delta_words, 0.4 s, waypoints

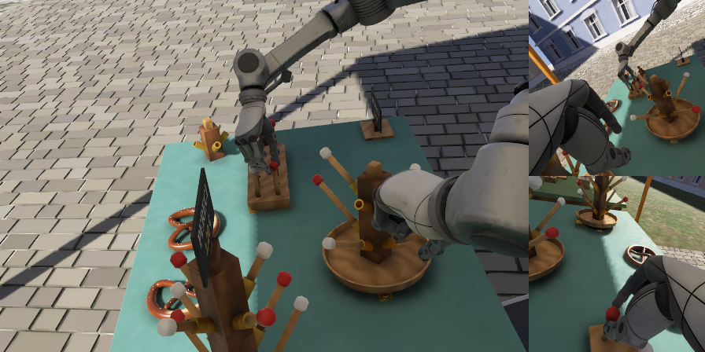R -67 657 1056, 33 93 -19, -50 0 -87, 9, tips 16 34 134, 17 71 135, 7 46 80, -11 44 71. L 128 450 514, 0 96 29, 50 25 -83, 12, tips 15 -31 134, 16 -71 136, 7 -47 80, -11 -44 71. Base. Camera 772, -7 54 84, 99 13 0

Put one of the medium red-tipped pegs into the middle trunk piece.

R right 0 close 7t501506499i500493499m500501499r500500500 L right 0 open 1t500500500i500500500m500500500r500500500 B500501500
